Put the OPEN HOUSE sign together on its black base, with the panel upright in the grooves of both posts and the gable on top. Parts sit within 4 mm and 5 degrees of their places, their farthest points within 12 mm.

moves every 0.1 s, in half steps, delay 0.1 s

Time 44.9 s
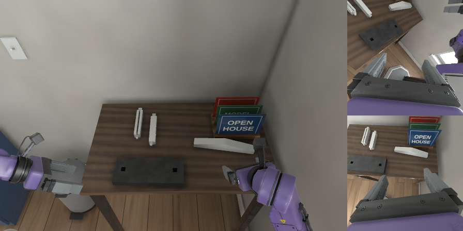C549 R548663336495575567597489519094e577686252 L426663327573567515551461423094e331631256

hold
B504500495
B514500483
B527499466
R500504506 B539498449
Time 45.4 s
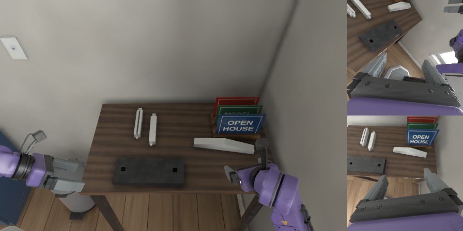C549 R552662335499574567598488515094e577686251 L429662332573567512548462421094e331631266

L503504512 B549497438
R504504505 B555497432
B557496429
B555496430
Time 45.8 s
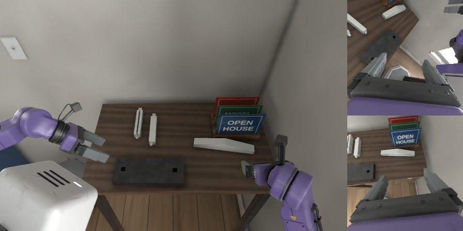C549 R566663338510575566599488499094e577686249 L444663355574567499534461414094e335631299

B550497438
B541498451
B529499464
R496496495 B515499480
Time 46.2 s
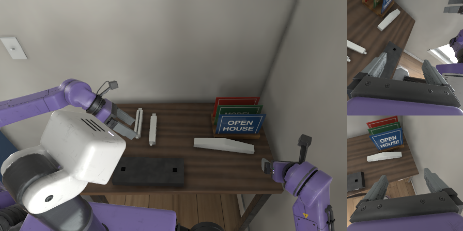C549 R581664337520575563598489482094e576686247 L464663375573567486519461410094e347631340

hold
R495496494 L495496491
hold
R500500503
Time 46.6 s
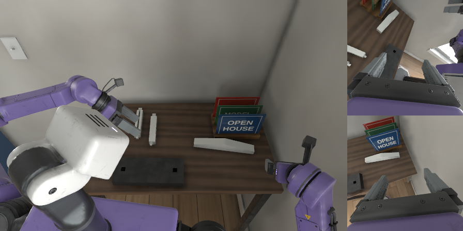C549 R581663336522574563597489480094e576686247 L465663375573567485517461409094e350631348

hold
hold
hold
L499500499503502500472 B500500500
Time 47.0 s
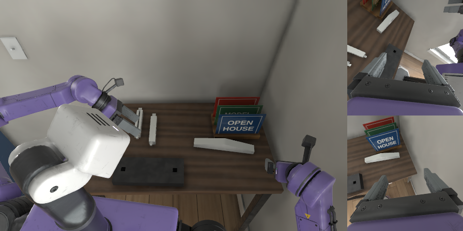C549 R582663336522575563597489480094e576686247 L466663376573567485517461409094e350631348

L497510508511506503500
L495522521522512506500
L492540538535524511500
L489552549548532516500
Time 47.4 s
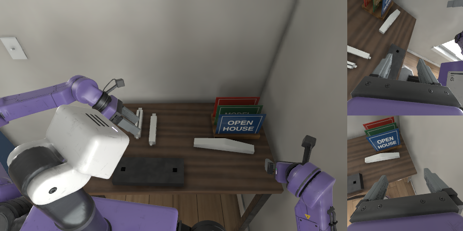C549 R582663336522575563597489480094e576686247 L465665378570570487513470406066e351630348

L486560558556540519500
L487562559559544522500
L485564560556546524500
L485564560556548527500
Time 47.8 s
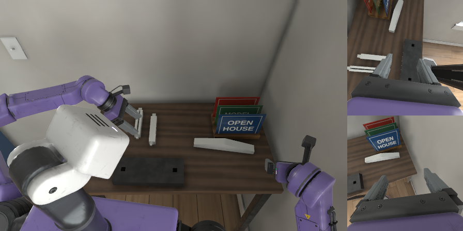C549 R582663336522575563597489480094e576686247 L462678389557582498485508401066e356630352

L483562560553550530500
L483562560549552531500
L483562560546552534500
L484562562543552534500
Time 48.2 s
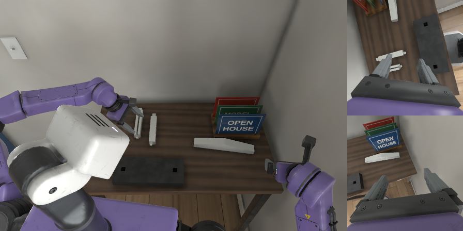C549 R582663336522575563597489480094e576686247 L459690401542590509451531418066e363629356

L484560562541554535500
L483560560538556538500
L483560560536556541500
L484560559531556542500
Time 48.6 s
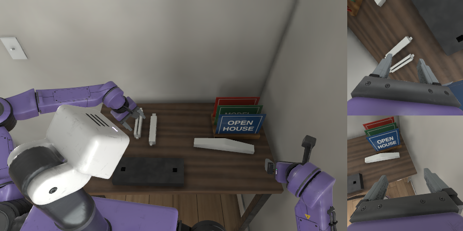C549 R582663336522575563597489480094e576686247 L456701412525595521419532450066e372628360

L484558559528556545500
L484560559526556545500
L484566559521552543500
L486572555517546539500
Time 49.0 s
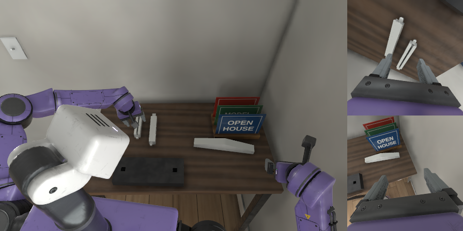C549 R582663336522575563597489480094e576686247 L453712423507595530402512486066e384630363

L490566539511530526500
L495554524505514514500
L498532510
hold
